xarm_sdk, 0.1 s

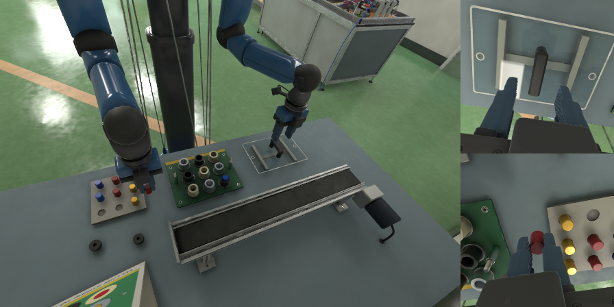R 422 -130 95, 0 -1 -100, 13 -99 1, 17. L 314 328 111, -1 1 -100, 13 -99 -1, 46. Base. Camera 754 -46 614, -59 26 -76, 26 96 12
right.set_servo_cartesian([421.6, -130.1, 94.9, 179.7, -0.2, 7.6])
right.set_gripper_position(151)
left.set_servo_cartesian([314.3, 328.5, 111.4, -179.7, 0.3, 7.4])
left.set_gripper_position(420)
base.move(0.0, 0.0, 0.0)

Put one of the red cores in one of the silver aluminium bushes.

right.set_servo_cartesian([420.0, -81.5, 104.3, 180.1, -0.2, 7.6])
right.set_gripper_position(0)
left.set_servo_cartesian([314.4, 328.4, 111.5, -179.7, 0.3, 7.4])
base.move(-0.1, 0.0, 0.0)
